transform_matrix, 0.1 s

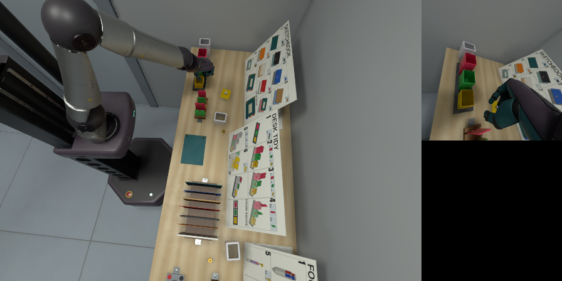R 446 293 138, 0 0 -100, 66 75 0, 8, tips 15 31 124, 16 63 125, 7 44 74, -9 40 66, -21 39 59. Base. Camera 481 -316 881, 1 36 -93, 100 1 1
matrix: -0.754 0.657 0.003 0.446 0.657 0.754 -0.004 0.293 -0.005 -0.001 -1.000 0.138; gripper: 0.008; thumb: 0.015 0.031 0.124; index: 0.016 0.063 0.125; middle: 0.007 0.044 0.074; ring: -0.009 0.040 0.066; little: -0.021 0.039 0.059
base: 0.000 0.000 0.000

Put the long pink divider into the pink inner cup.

matrix: -0.869 0.494 0.003 0.447 0.494 0.869 -0.005 0.256 -0.005 -0.003 -1.000 0.137; thumb: 0.015 0.030 0.124; index: 0.015 0.063 0.125; ring: -0.010 0.040 0.066; little: -0.021 0.040 0.059
